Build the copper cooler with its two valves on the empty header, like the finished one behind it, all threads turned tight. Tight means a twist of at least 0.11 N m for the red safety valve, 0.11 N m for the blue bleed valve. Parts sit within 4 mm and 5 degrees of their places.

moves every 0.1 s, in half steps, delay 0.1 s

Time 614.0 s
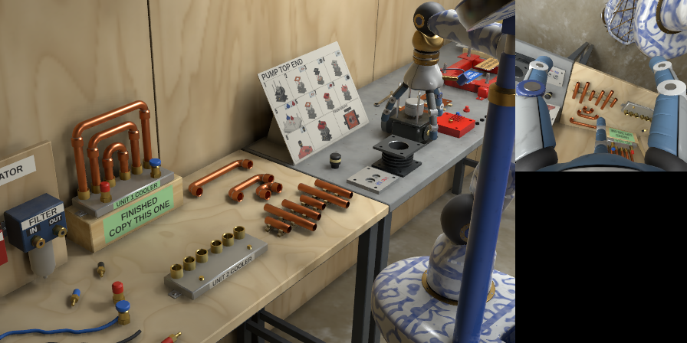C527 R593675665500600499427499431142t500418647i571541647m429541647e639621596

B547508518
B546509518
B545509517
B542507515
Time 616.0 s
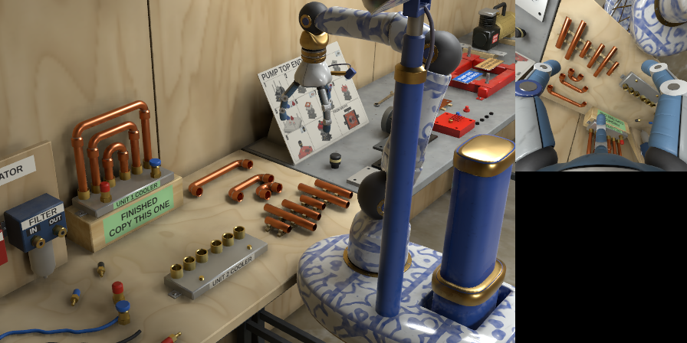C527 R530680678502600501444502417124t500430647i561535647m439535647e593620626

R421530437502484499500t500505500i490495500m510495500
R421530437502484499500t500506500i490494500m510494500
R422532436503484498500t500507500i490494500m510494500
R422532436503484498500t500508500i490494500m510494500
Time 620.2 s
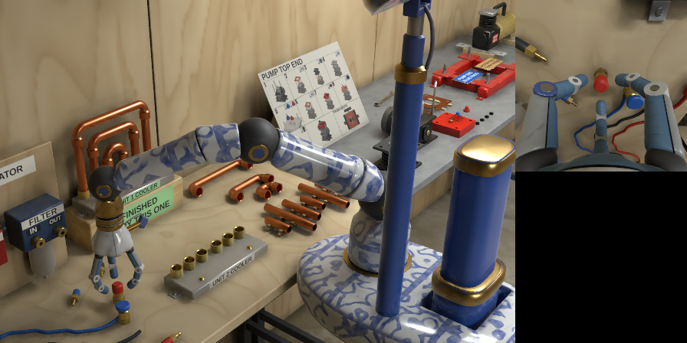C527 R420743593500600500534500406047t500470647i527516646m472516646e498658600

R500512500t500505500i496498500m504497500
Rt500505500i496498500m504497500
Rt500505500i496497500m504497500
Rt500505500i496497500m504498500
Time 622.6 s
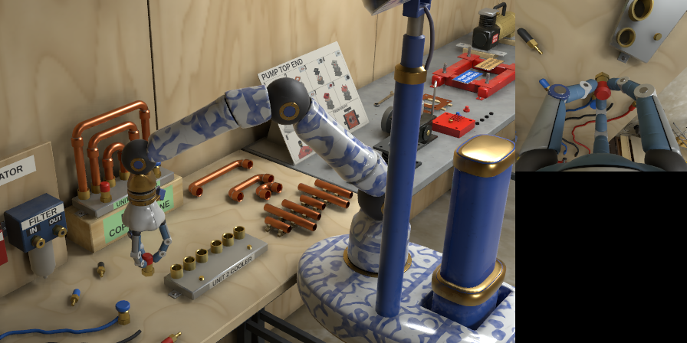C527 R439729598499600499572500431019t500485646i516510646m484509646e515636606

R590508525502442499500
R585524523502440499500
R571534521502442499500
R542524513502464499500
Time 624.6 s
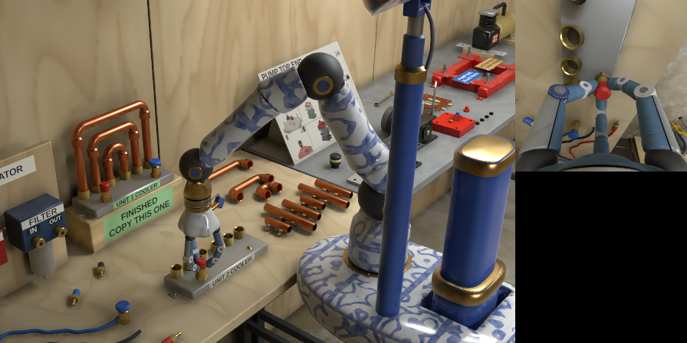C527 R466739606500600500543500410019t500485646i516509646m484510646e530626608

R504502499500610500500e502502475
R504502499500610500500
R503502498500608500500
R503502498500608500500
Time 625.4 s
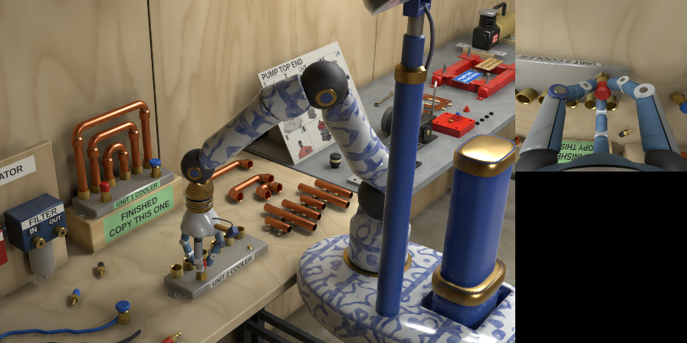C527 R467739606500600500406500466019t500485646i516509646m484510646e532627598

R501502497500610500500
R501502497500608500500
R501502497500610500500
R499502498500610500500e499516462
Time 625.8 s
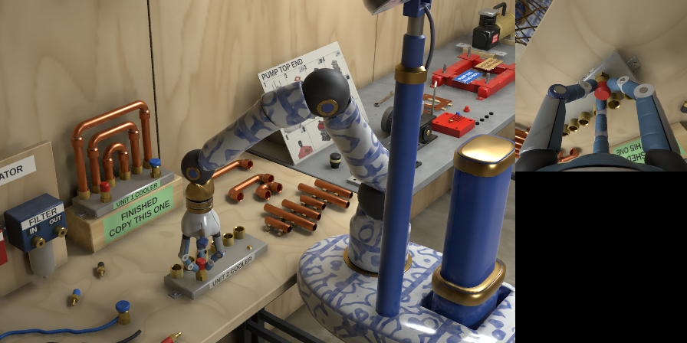C527 R467739605500600500412500547019t500485646i516509646m484510646e532629592

R499502498498608501500
R499502498500608500500
R499502498500610500500e498522456
R499502498500610500500
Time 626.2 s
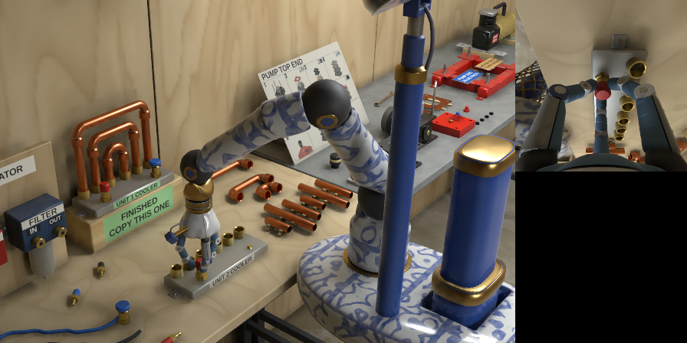C527 R466739605500600500475500597019t500485646i516509646m484509646e532632584

R498502501500608500500
R498502501500610500500e496530454
R498502501500610500500i479490488
R499502503500610500500
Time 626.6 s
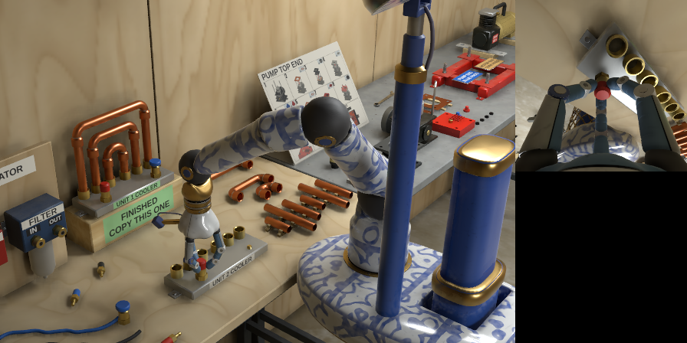C527 R466739605500600500555500583019t500485646i516509646m484509646e531638575

R501502502500608500500
R501502502500608500500e494540458
R501502502500602500500
R501502502502564499500
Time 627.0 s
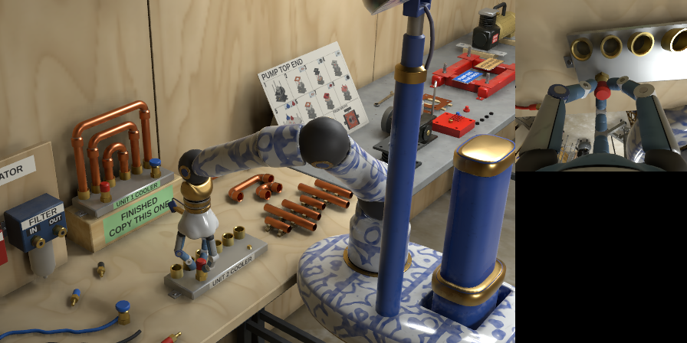C527 R466739606500600500599500515019t500485646i516509646m484509646e530645567

hold
R503500501500504500500
hold
Rt500511495i485492492m515492492
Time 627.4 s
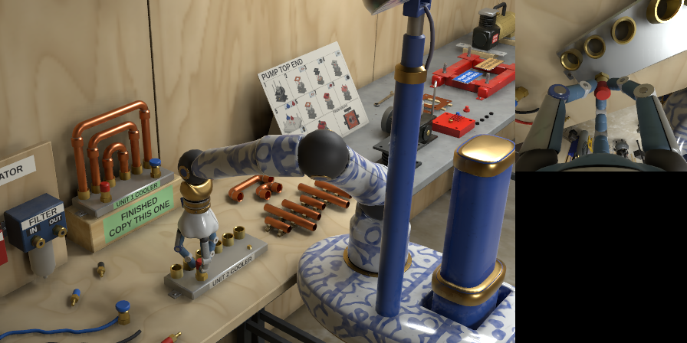C527 R466739606500600500599500487019t500485646i516509646m484509646e529648564

R502502499500502500500t500504499i495497498m505497498
R500502500500506500500t500499500i501500500m500501500
R501502502500506500500i501501500m499501500
R501502502500498500500t500498500i501501500m498501500
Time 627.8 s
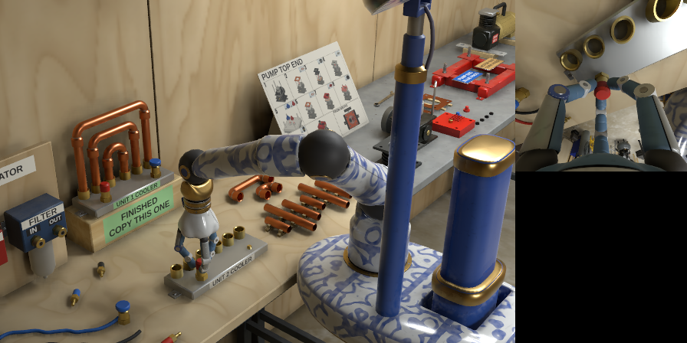C527 R466739606500600500599500484021t500484647i517509646m483509646e529648564

R500502500500460500500t500498500i502502500m498501500
R500500500499420498500t500494500i504503500m496502500
R500498500499402498500t500494499m496502500
R500498500500398500500t500495500i502501500m498502500e506470532
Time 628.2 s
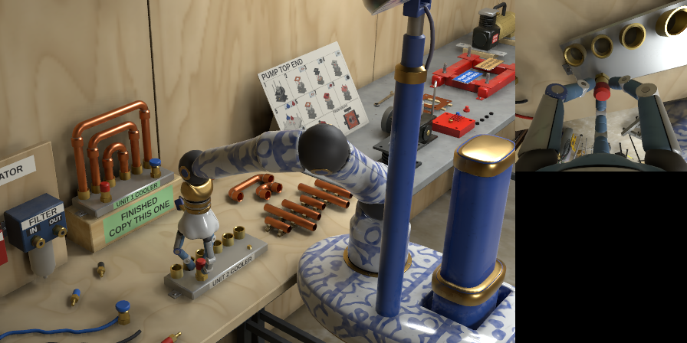C527 R466739606500600500599500514027t500481647i519511646m481511646e529645567

R500498500501398502500m500501500
R500500500500398500500
R501500502500398500500
R500498500500398500500e503476534
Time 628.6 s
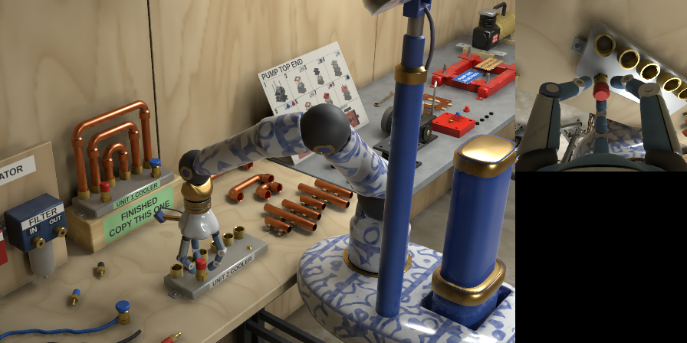C527 R466739606500600500560500580033t500476647i521512646m479513646e530639575

R500498500500398500500
R500500500500400500500
R500500500500398500500
R500498500500398500500
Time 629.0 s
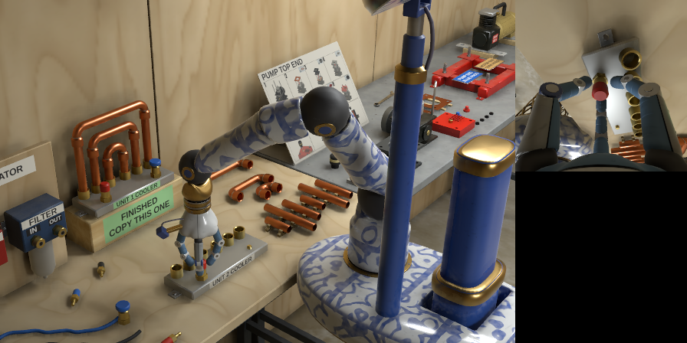C527 R466739606500600500486500599033t500476647i521512646m479513646e531633583

R500498500500398500500e500488529
R498500501500400500500
R500500500502400499500
R501498502502398499500
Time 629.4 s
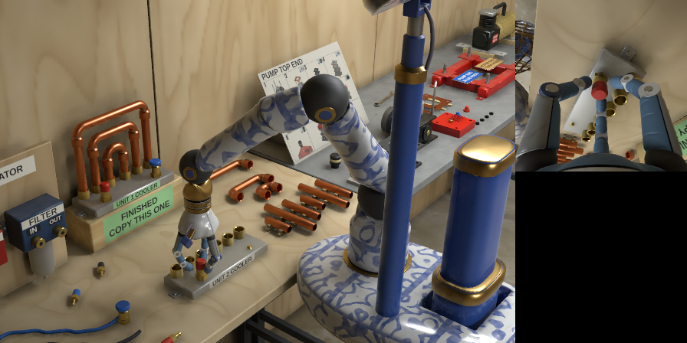C527 R466739606500600500420500560033t500476647i521512646m479513646e531630590

R500500500499398498500
R500500500499400498500e496494524
R500500500500400500500
R500500500500400500500
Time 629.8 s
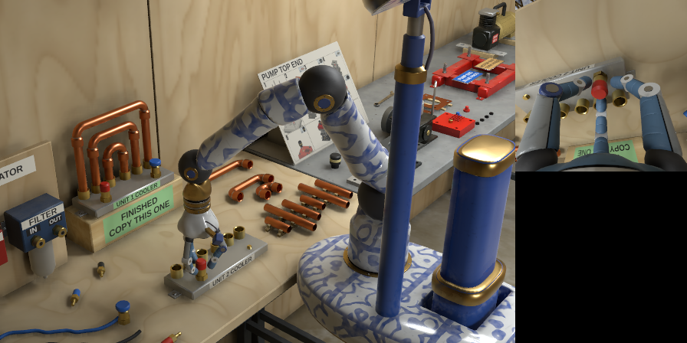C527 R466739606500600500401500485033t500476647i521512646m479513646e530628597

R500498500500398500500
R500498500500398500500
R501500502502400499500e498498516
R500500500502400499500
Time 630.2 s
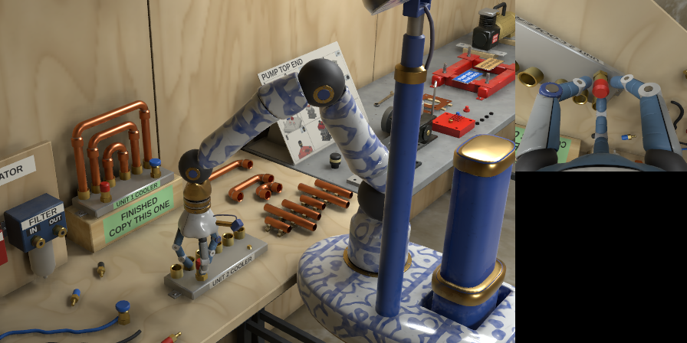C527 R466739606500600500441500419033t500476647i521512646m479513646e530627603

R500500500500398500500
R500500500500398500500
R500500500500400500500
R500500500500400500500e499498513
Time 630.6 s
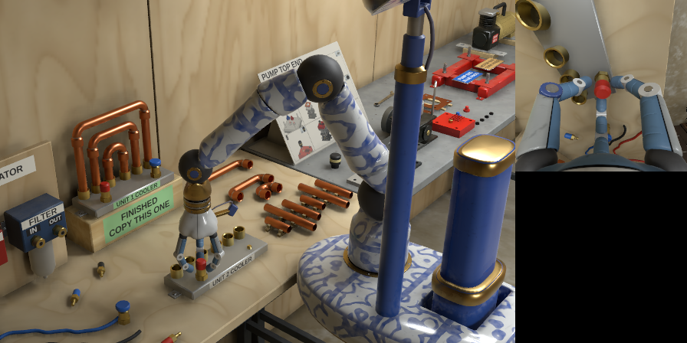C527 R466739606500600500514500401033t500476647i521512646m479513646e530626607

R500500500500400500500
R500500500502398499500
R501498502502398499500
R500498500500408500500
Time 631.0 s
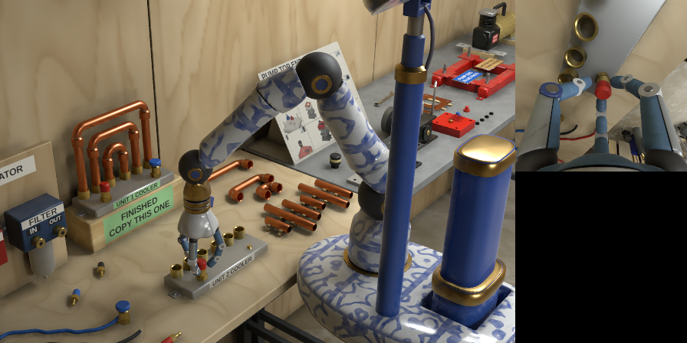C527 R466739606500600500580500440033t500476647i521512646m479513646e529626610

R500500500500444500500
R500500500500480500500
hold
hold
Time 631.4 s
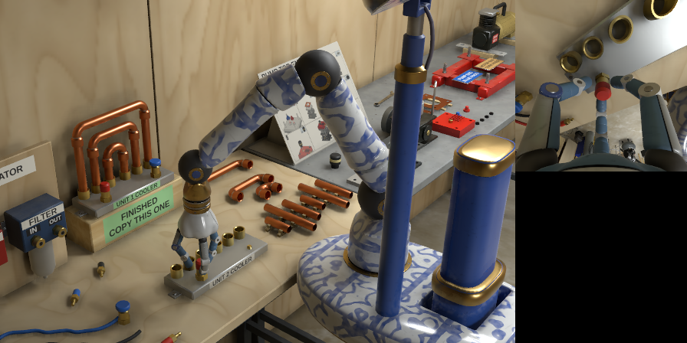C527 R466739606500600500598500481033t500476647i521512646m479513646e529626613

R503498501500498500500t500503500i498499501m501499501
R504498499500494500500t500505500i496498501m503498501
R504498499500494500500t500505500i496498500
R503498498500494500500t500505500i495497500m505497500
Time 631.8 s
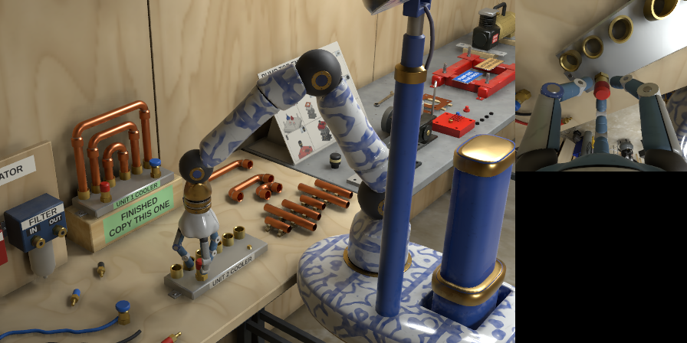C527 R466739606500600500599500484030t500478647i520512647m480512647e530626613

R502498499500494500500t500505500i495497500m505497500
R500498500500502500500t500501500i495497500m505497500
R500500500500542500500t500500499i500500499m503498499
R500500500498586501500t500508496i491495495m508495495e503500479
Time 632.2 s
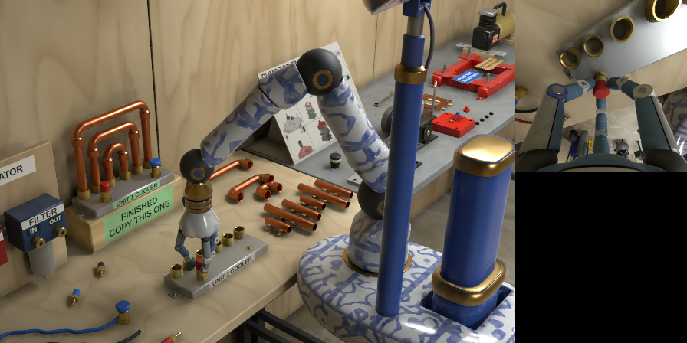C527 R466739606500600501599500486022t500481648i516510648m484510648e530626613

R500500500498604501500t500515494i483491491m515490491
R500500500500606500500t500519491i478488487m520487487
R503498501500606500500
R502498499500608500500
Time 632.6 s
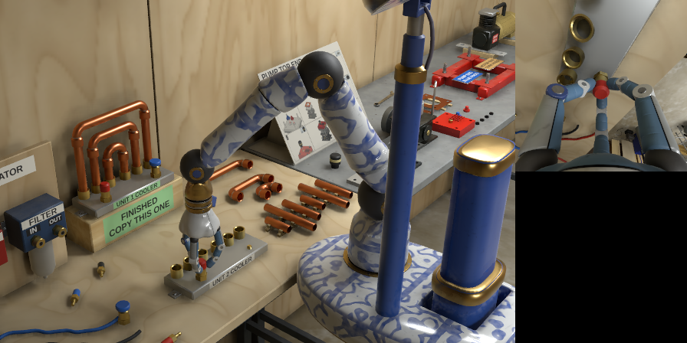C527 R466739606500600500564500423019t500482647i515509647m486510647e530626609

R502498499500608500500
R502498499498606501500m519487488e504502476
R503498501498606501500
R502498499500606500500
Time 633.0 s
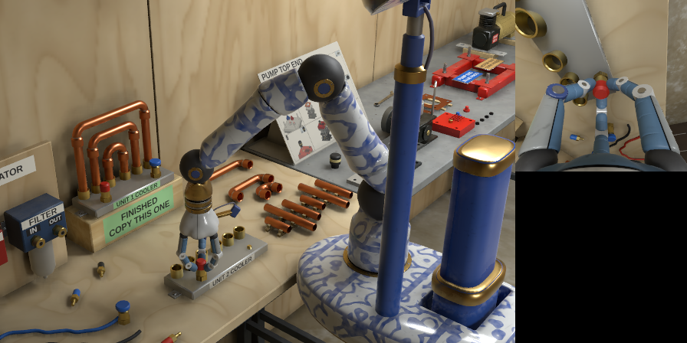C527 R466739606500600500487500401019t500482647i515509647m486509647e531626605

R502500499499608498500
R502498499500606500500
R502498499500608500500e503506472
R503498501498608501500
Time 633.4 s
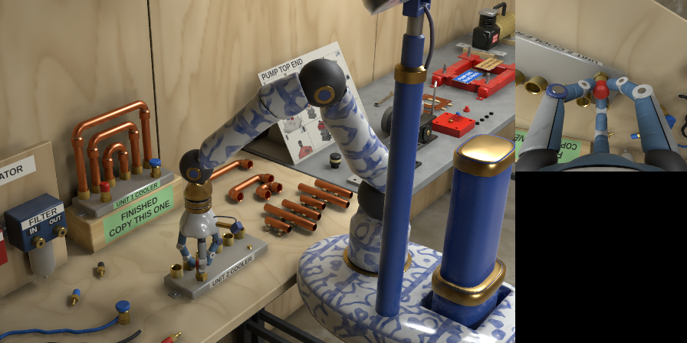C527 R466739606500600500418500443019t500482647i515509646m485509647e531627601

R502498499498608501500
R502498499500606500500
R502498499500606500500e502508467
R502498499500608500500
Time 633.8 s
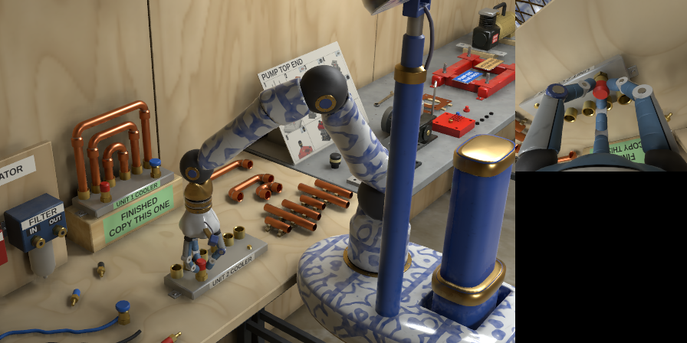C527 R466739606500600500402500521019t500483646i515509647m485510647e531628595

R502498499500608500500
R502500499500606500500i481486487m519486487
R503500501500606500500e504516462
R503498501500606500500
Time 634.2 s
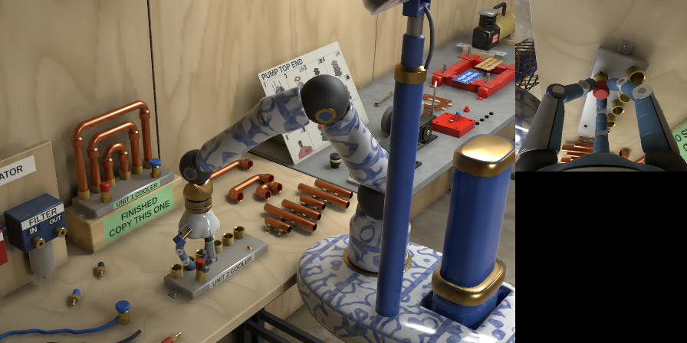C527 R466739606500600500450500587019t500483646i515509647m486510647e531631588

R502498499501608502500
R502500499501608502500
R502500499500606500500e498526456
R502500499500606500500
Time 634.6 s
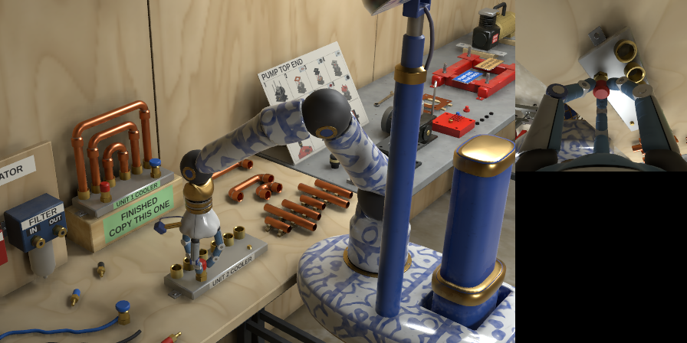C527 R466739606499600500530500595019t500483646i516509647m486510646e532635579

R502498499500608500500i479488487m517485488
R503500501500608500500
R503500501500606500500e496536457
R503498501500608500500
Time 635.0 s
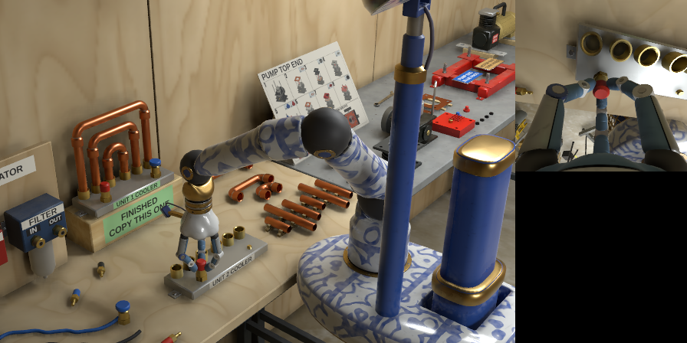C527 R466739606500600500590500543019t500482647i515509646m486509646e531641571

R503500501500608500500
R503500501500598500500
R503500501499560498500
R502498499499522498500
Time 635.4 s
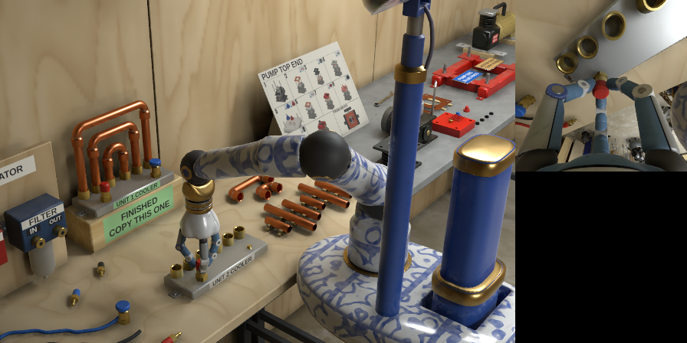C527 R466739606499600500594501465019t500482647i515508646m485508646e530649563

hold
Ri481488488m518487488
Rt500513494i485491492m514490492
R503498501502502499500t500505499i495497498m505496498
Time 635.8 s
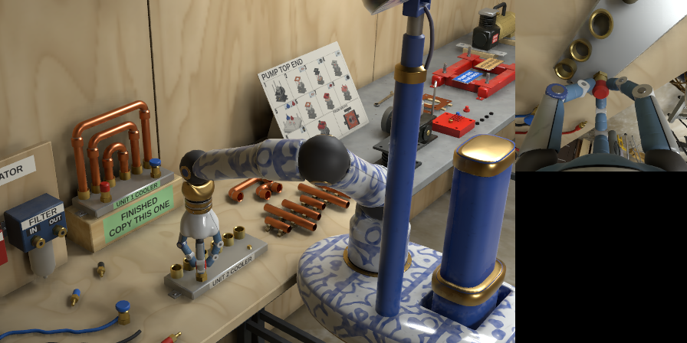C527 R466739606500600500590500456019t500482647i515508646m485508646e530650562

R503500501502504499500t500499500i500501500m499500500
R503500501500504500500t500499500i501501500m499501500
R503500501500498500500t500499499i501501499m498501499
R501500502499458498500t500499499i502501499e501490509
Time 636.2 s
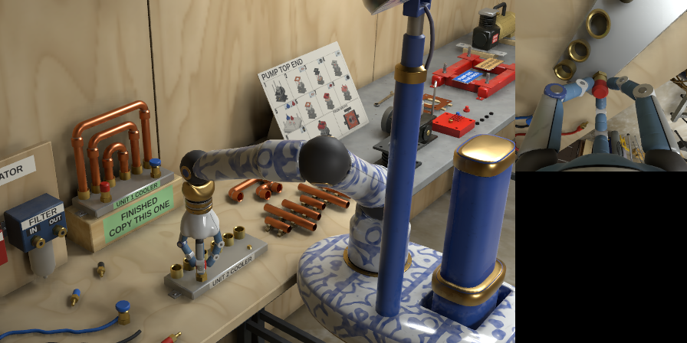C527 R466739606500600500588500453023t500479647i516509647m484509647e530650561

R500500500499414498500t500496499i505503500m496503500
R500500500500396500500t500496499
R500498500500392500500t500497500m496502501
R500498500500394500500t500499500m498501500
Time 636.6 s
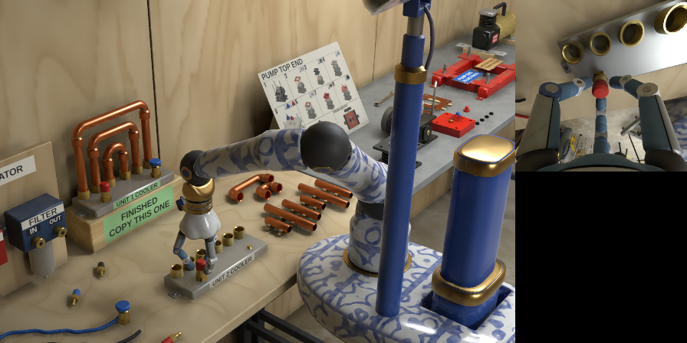C527 R467739606500600500599500515031t500475646i521511647m480511646e530645566

R498500501500392500500t500501500e504470536
R501500502500392500500t500501500
R500498500500394500500
R500498500500394500500
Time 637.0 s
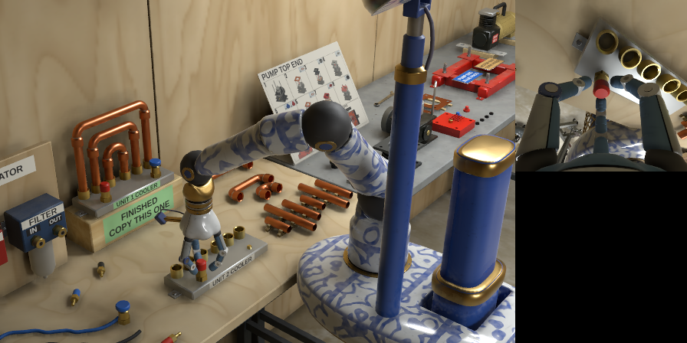C527 R467739606500600500556500583033t500475646i521512647m479512646e531638575

R500498500500394500500e500478536
R500498500500394500500
R500500500500392500500
R501500502499394498500
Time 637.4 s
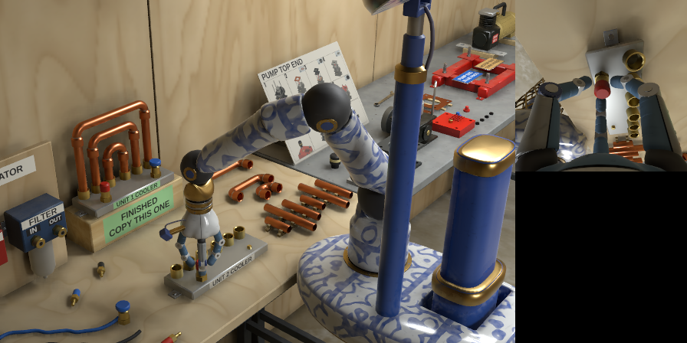C527 R467739605500600500476500597033t500475646i521512647m479512646e532633583

R500500500500394500500e499488532
R500498500500394500500
R500498500502394499500
R499500503500394500500
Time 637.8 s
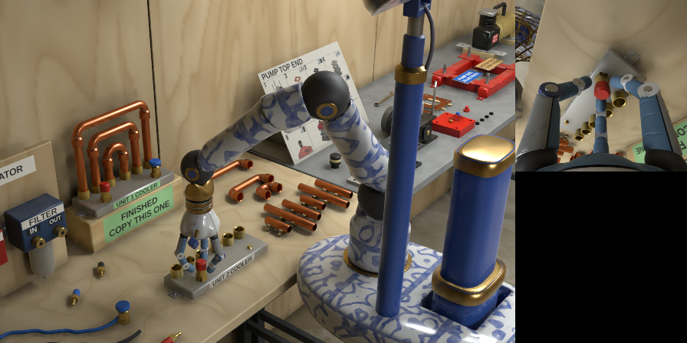C527 R467739605500600500413500549033t500475646i521512647m479512646e532629591

R500500500499394498500
R500500500500392500500e497496521
R500500500500394500500
R500498500502394499500
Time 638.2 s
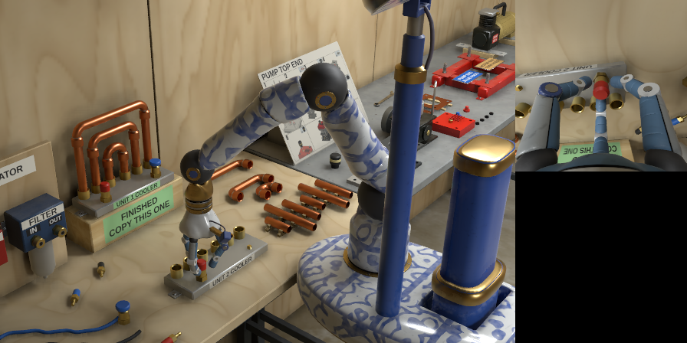C527 R467739606500600500405500469033t500475646i521512647m479512646e531628598

R500498500502394499500
R500500500500394500500
R500500500500392500500
R501500502500392500500e498498516
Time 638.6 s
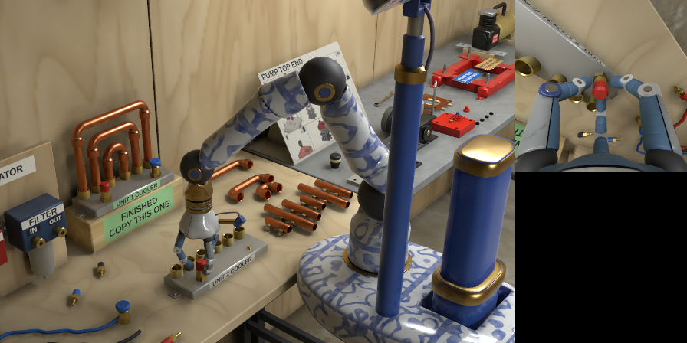C527 R467739606500600500459500409033t500475646i521512647m479512646e531626603

R500500500500394500500
R500500500502392499500
R501498502502394499500
R500498500500394500500
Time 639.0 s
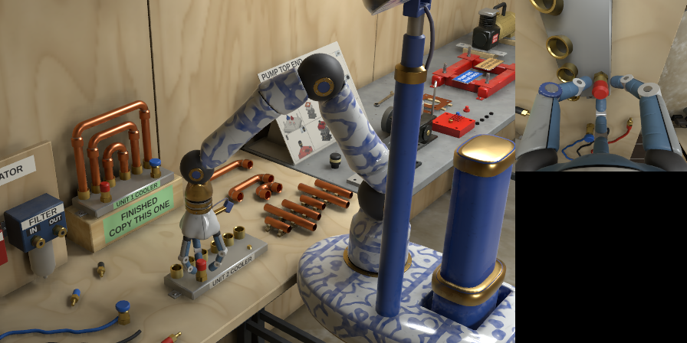C527 R467739606500600500539500408033t500476646i521512647m479512646e530626607

R500500500500394500500
R500500500500392500500e497500514
R500500500500400500500
R500498500500440500500
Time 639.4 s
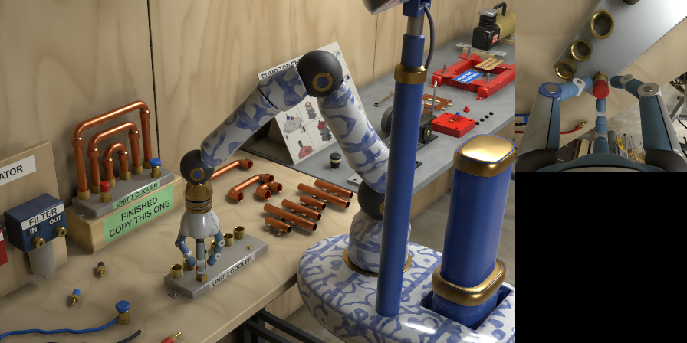C527 R467739606500600500594500466033t500476646i521512647m479512646e530626612

R501498502500482500500
R500500500500498500500
hold
hold
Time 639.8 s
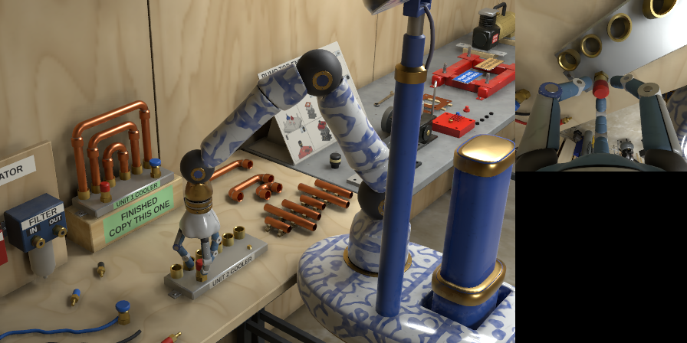C527 R467739606500600500598500482033t500476646i521512647m479512646e530626613

hold
R500500500500498500500t500505500i495498500m504498500
R500500500500494500500
R500498500500494500500i495498500m504498500
R500498500500494500500t500505500i495497500m504498500
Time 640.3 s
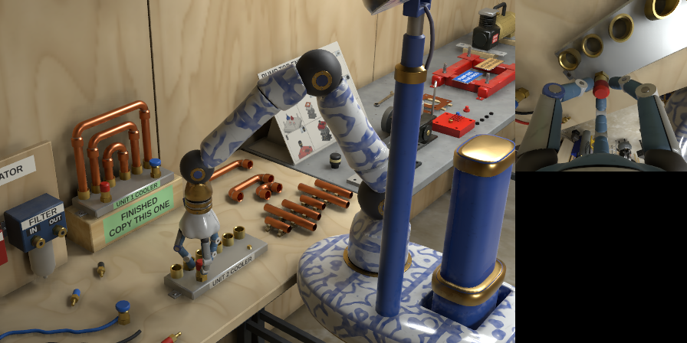C527 R466739606500600500599500485025t500480646i518511647m482510646e530626613

R500500500500492500500t500505500i495497500m504498500
R500500500500502500500t500499500i500499500m504498500
R501500502500542500500t500503498i495496497m504498498
R500500500500586500500t500510495i487492493m511494494
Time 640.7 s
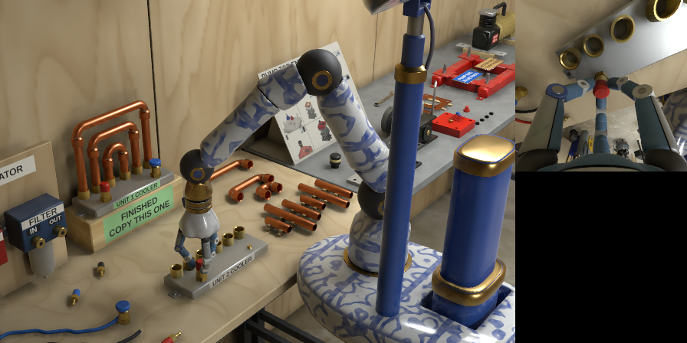C527 R466739606500600500598500482022t500480647i517510648m484509647e530626613

R500500500500604500500t500516493i481490489m516489490
R500500500500608500500t500517492i478489487m519487488e504502476
R500500500498608501500
R502500499498608501500
